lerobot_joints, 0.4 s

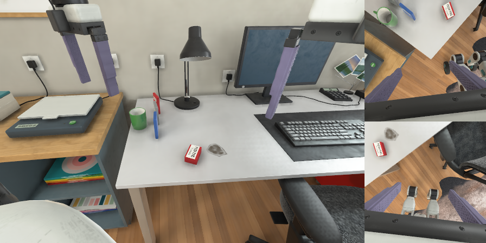R joints 137 1 -110 63 -40 97 -123, 440 16 347, 0 0 -100, 0 -100 0, 128. L joints 14 134 -3 94 134 -97 1, 320 477 342, 3 0 -100, 1 -100 0, 128. Torso joints 237. Camera 140 55 495, 65 51 -56, 62 -78 0
{"right_j1.pos": 136.8, "right_j2.pos": 0.5, "right_j3.pos": -110.3, "right_j4.pos": 62.8, "right_j5.pos": -40.5, "right_j6.pos": 97.3, "right_j7.pos": -123.2, "right_grip.pos": 100, "left_j1.pos": 13.8, "left_j2.pos": 133.6, "left_j3.pos": -3.4, "left_j4.pos": 94.4, "left_j5.pos": 133.6, "left_j6.pos": -96.9, "left_j7.pos": 1.2, "left_grip.pos": 100, "t1.pos": 236.7}

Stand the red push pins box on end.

{"right_j1.pos": 136.8, "right_j2.pos": 0.4, "right_j3.pos": -110.3, "right_j4.pos": 62.7, "right_j5.pos": -40.5, "right_j6.pos": 97.3, "right_j7.pos": -123.2, "right_grip.pos": 100, "left_j1.pos": 43.3, "left_j2.pos": 132.7, "left_j3.pos": -26.1, "left_j4.pos": 118.1, "left_j5.pos": 126.8, "left_j6.pos": -81.7, "left_j7.pos": 7.1, "left_grip.pos": 100, "t1.pos": 236.4}
